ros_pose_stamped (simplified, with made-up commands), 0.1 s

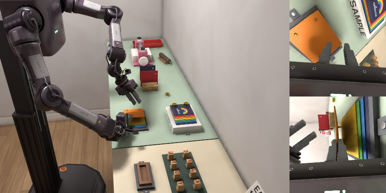R 463 -59 55, 28 94 -19, 4 -21 -98, 2. L 496 -15 125, 53 -7 -85, 76 -41 50, 28. Base. Camera 620 -1291 913, -5 86 -51, 100 5 -2
right_pose: {position: {x: 0.4630, y: -0.0594, z: 0.0548}, orientation: {x: -0.769, y: 0.072, z: -0.121, w: 0.623}}
right_gripper: {position: 0.0019}
left_pose: {position: {x: 0.4961, y: -0.0150, z: 0.1245}, orientation: {x: 0.814, y: 0.512, z: 0.211, w: 0.177}}
left_gripper: {position: 0.0277}
base: {forward: 0.0000, left: 0.0000, turn_left: 0.000}

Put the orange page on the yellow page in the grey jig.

right_pose: {position: {x: 0.4622, y: -0.0594, z: 0.0501}, orientation: {x: -0.770, y: 0.072, z: -0.121, w: 0.623}}
right_gripper: {position: 0.0000}
left_pose: {position: {x: 0.4960, y: -0.0150, z: 0.1246}, orientation: {x: 0.814, y: 0.512, z: 0.211, w: 0.177}}
base: {forward: 0.0001, left: 0.0001, turn_left: 0.000}
